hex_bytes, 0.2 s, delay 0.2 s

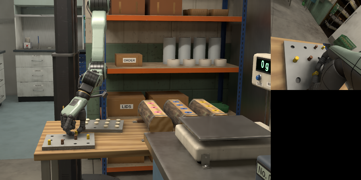R -261 482 1495, 0 100 0, -61 0 -79, 7, tips 22 37 129, 24 75 131, 8 52 90, -14 48 80. Base. Camera 1302, 0 18 98, 100 -1 0

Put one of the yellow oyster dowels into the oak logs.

800800800800800800FFF80182280180F7D1802800800800800800800800800800
